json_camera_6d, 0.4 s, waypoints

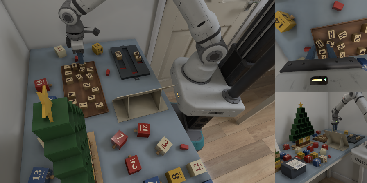R -279 -165 760, -11 60 79, 26 79 -56, 38. Base. Camera 601, 11 -60 -79
{"arm": {"position": [-0.279, -0.165, 0.760], "rotation": [0.959, -0.147, 0.244, 0.263, 0.788, -0.557], "gripper": 0.038}, "base": [0.000, 0.000, 0.000]}

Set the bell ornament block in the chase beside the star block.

{"arm": {"position": [-0.316, -0.151, 0.760], "rotation": [0.896, -0.284, 0.343, 0.430, 0.750, -0.503], "gripper": 0.038}, "base": [0.000, 0.000, 0.000]}
